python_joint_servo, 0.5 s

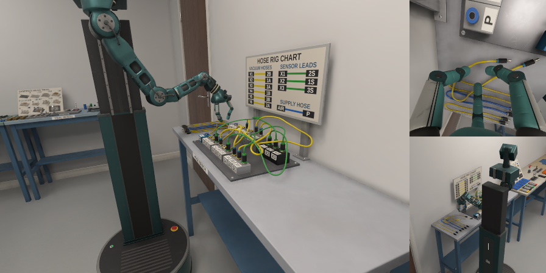R joints -101 25 86 -22 -68 -149, 18 525 973, 0 15 -99, -31 -94 -14, 35, tips 0 -26 153, 22 13 153, -22 13 153. Torso joints 789. Base. Camera 1078 65 1230, -91 30 -30, 33 94 -6
arm.servo_j([-1.767, 0.434, 1.509, -0.376, -1.184, -2.605])
arm.gripper.move(0.035)
arm.move_thumb(0.000, -0.026, 0.153)
arm.move_index(0.022, 0.013, 0.153)
arm.move_middle(-0.022, 0.013, 0.153)
torso.move(0.789)
base.move(0.000, 0.000, 0.000)

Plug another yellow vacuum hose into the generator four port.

arm.servo_j([-1.827, 0.498, 1.446, -0.462, -1.393, -2.666])
arm.gripper.move(0.010)
arm.move_thumb(0.000, -0.012, 0.150)
arm.move_index(0.009, 0.006, 0.149)
arm.move_middle(-0.009, 0.005, 0.149)
base.move(0.000, 0.000, -0.001)
